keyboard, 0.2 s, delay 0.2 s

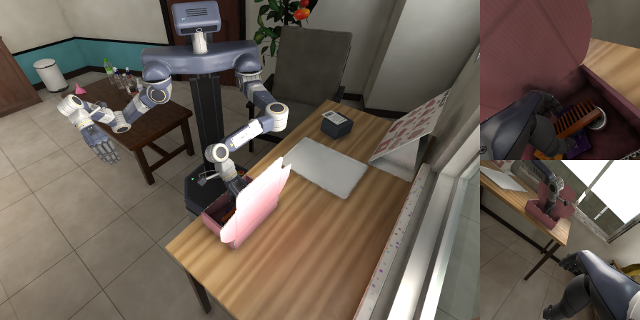R -552 689 748, 13 98 -11, 74 -17 -65, 84, tips 15 -3 124, 21 96 126, 4 96 125, -12 98 122, -27 97 106. L -20 786 542, 0 100 0, -74 0 67, 54, tips 15 -12 124, 21 -81 125, 5 -82 126, -13 -82 122, -28 -84 109. Base. Camera 1621, -2 70 71, 100 2 0

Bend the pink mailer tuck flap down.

R> x1 L> r36 w5 k1 e1 l1
